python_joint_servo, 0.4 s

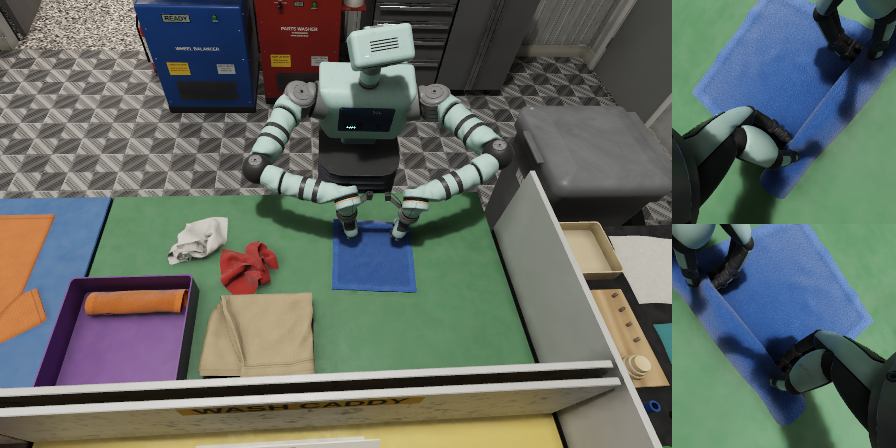R joints 86 45 -68 101 118 -103 99, 457 -53 838, -62 1 -78, 77 15 -62, 6, tips 13 30 105, 18 49 105, 3 47 105. L joints 99 55 -88 105 120 -83 85, 458 97 836, -63 0 -78, -77 17 62, 7, tips 12 -30 105, 18 -49 105, 3 -50 105. Torso joints 162. Base. Camera 1237 -173 1953, -58 5 -81, 2 100 5
right.servo_j([1.506, 0.783, -1.192, 1.771, 2.055, -1.792, 1.736])
right.gripper.move(0.006)
right.move_thumb(0.013, 0.030, 0.105)
right.move_index(0.018, 0.049, 0.105)
right.move_middle(0.003, 0.047, 0.105)
left.servo_j([1.727, 0.956, -1.534, 1.827, 2.101, -1.452, 1.489])
left.gripper.move(0.007)
left.move_thumb(0.012, -0.030, 0.105)
left.move_index(0.018, -0.049, 0.105)
left.move_middle(0.003, -0.050, 0.105)
torso.move(0.162)
base.move(0.000, 0.000, 0.000)

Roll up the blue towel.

right.servo_j([1.506, 0.782, -1.192, 1.769, 2.056, -1.793, 1.736])
right.gripper.move(0.004)
right.move_thumb(0.013, 0.031, 0.104)
right.move_index(0.017, 0.049, 0.105)
left.servo_j([1.727, 0.954, -1.534, 1.825, 2.103, -1.452, 1.487])
left.gripper.move(0.004)
left.move_thumb(0.013, -0.032, 0.105)
left.move_index(0.018, -0.047, 0.105)
left.move_middle(0.003, -0.049, 0.105)
